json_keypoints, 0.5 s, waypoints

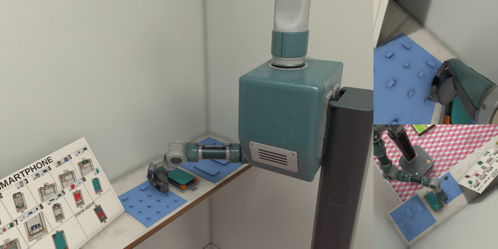R 562 -112 857, 0 0 -100, 98 -18 0, 15, tips 17 25 106, 18 68 108, 6 44 67, -10 40 60, -21 40 54. Base. Camera -190 711 1630, 54 -74 -41, -82 -57 -5
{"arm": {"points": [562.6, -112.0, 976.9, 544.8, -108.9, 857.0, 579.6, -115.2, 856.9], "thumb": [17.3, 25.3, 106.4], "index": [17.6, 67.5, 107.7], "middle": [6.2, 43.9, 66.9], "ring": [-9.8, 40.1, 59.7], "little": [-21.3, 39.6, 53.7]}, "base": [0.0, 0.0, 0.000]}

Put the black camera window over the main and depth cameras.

{"arm": {"points": [583.9, -150.6, 1008.3, 573.0, -148.8, 888.4, 594.0, -152.6, 888.3], "thumb": [17.0, 27.7, 105.4], "index": [17.3, 63.5, 105.8], "middle": [6.2, 44.9, 64.9], "ring": [-9.8, 41.1, 57.7], "little": [-21.5, 41.5, 51.7]}}
